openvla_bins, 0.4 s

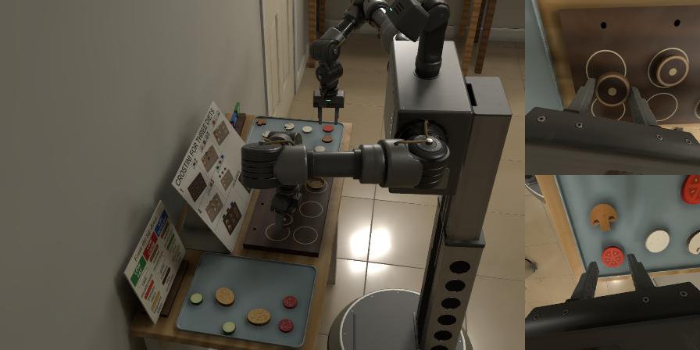R 245 -202 2219, 5 76 65, -99 -3 12, 47. L 65 133 1804, -4 73 68, 45 -59 67, 54. Base. Camera 1346, -5 -76 -65

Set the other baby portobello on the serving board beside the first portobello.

128 128 128 128 128 128 109 181 98 170 126 109 111 122 128 128 128
